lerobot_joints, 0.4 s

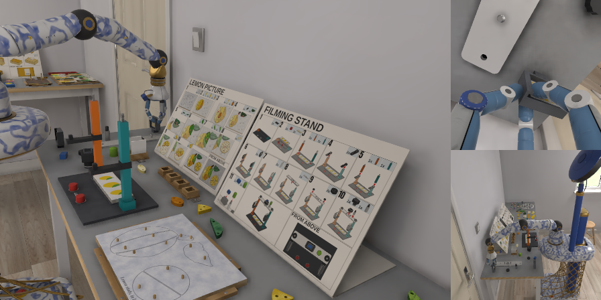R joints -19 69 -7 50 12 60 -81, 665 191 61, 0 7 -100, -3 100 7, 12, tips 0 -12 146, 13 7 146, -13 7 146. Torso joints 589. Base. Camera 79 -1246 476, 51 79 -33, 85 -53 4
{"j1.pos": -18.9, "j2.pos": 69.1, "j3.pos": -6.9, "j4.pos": 50.0, "j5.pos": 11.7, "j6.pos": 60.3, "j7.pos": -80.8, "grip.pos": 8, "thumb_x.pos": 0.0, "thumb_y.pos": -12.4, "thumb_z.pos": 146.1, "index_x.pos": 12.8, "index_y.pos": 7.1, "index_z.pos": 146.3, "middle_x.pos": -12.6, "middle_y.pos": 7.2, "middle_z.pos": 146.0, "t1.pos": 589.0, "forward.pos": 0.0, "left.pos": 0.0, "turn_left.pos": 0.0}

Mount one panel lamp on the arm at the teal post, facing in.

{"j1.pos": -18.2, "j2.pos": 61.1, "j3.pos": -7.5, "j4.pos": 60.3, "j5.pos": 12.1, "j6.pos": 57.9, "j7.pos": -79.2, "grip.pos": 0, "thumb_x.pos": 0.0, "thumb_y.pos": 5.0, "thumb_z.pos": 135.9, "index_x.pos": -9.9, "index_y.pos": -5.6, "index_z.pos": 130.6, "middle_x.pos": 9.1, "middle_y.pos": -5.1, "middle_z.pos": 131.3, "t1.pos": 589.2, "forward.pos": 0.0, "left.pos": 0.2, "turn_left.pos": 0.0}
